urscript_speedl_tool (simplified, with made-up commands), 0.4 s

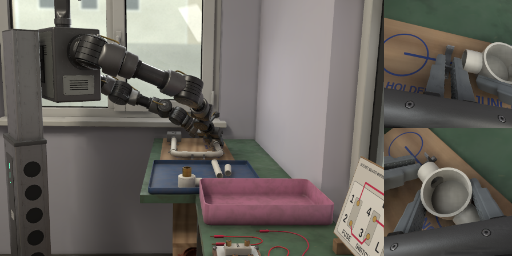R 124 407 1972, 35 64 68, 88 1 -47, 58. L 105 405 2042, 82 57 3, 4 0 -100, 10. Base. Camera 437, 0 17 99, 100 -2 0

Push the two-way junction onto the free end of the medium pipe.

right: speedl(in_tool([-0.009, 0.007, -0.011, 0.00, 0.00, 0.00]), a=5)
right: rq_move(143)
left: speedl(in_tool([0.000, 0.000, 0.000, 0.00, 0.00, 0.00]), a=5)
left: rq_move(255)
set_base([0.000, 0.000, 0.000])
